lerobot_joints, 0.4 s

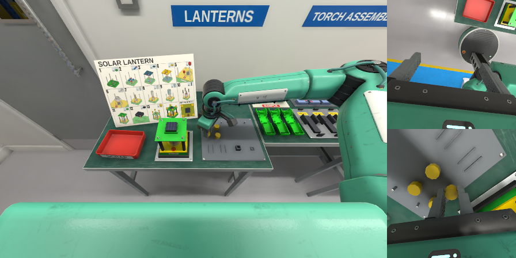R joints 95 29 -101 116 -90 80 30, 472 -63 47, 0 0 -100, -84 55 0, 23. L joints 20 144 7 88 146 -115 5, 307 467 565, 0 0 -100, 0 -100 0, 110. Torso joints 529. Base. Head 0 52. Camera 129 1 513, 62 0 -79, 0 -100 0
{"right_j1.pos": 95.1, "right_j2.pos": 29.1, "right_j3.pos": -100.9, "right_j4.pos": 116.2, "right_j5.pos": -89.7, "right_j6.pos": 80.2, "right_j7.pos": 29.7, "right_grip.pos": 21, "left_j1.pos": 20.2, "left_j2.pos": 144.0, "left_j3.pos": 6.8, "left_j4.pos": 88.4, "left_j5.pos": 145.9, "left_j6.pos": -115.4, "left_j7.pos": 5.1, "left_grip.pos": 100, "t1.pos": 529.3, "forward.pos": 0.0, "left.pos": 0.0, "turn_left.pos": 0.0, "pan.pos": 0.1, "tilt.pos": 51.9}

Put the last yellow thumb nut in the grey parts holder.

{"right_j1.pos": 93.6, "right_j2.pos": 28.9, "right_j3.pos": -101.9, "right_j4.pos": 115.8, "right_j5.pos": -91.7, "right_j6.pos": 79.2, "right_j7.pos": 29.8, "right_grip.pos": 0, "left_j1.pos": 20.1, "left_j2.pos": 144.0, "left_j3.pos": 6.8, "left_j4.pos": 88.3, "left_j5.pos": 145.9, "left_j6.pos": -115.3, "left_j7.pos": 5.0, "left_grip.pos": 100, "t1.pos": 529.2, "forward.pos": 0.0, "left.pos": 0.1, "turn_left.pos": 0.0, "pan.pos": 0.1, "tilt.pos": 51.9}
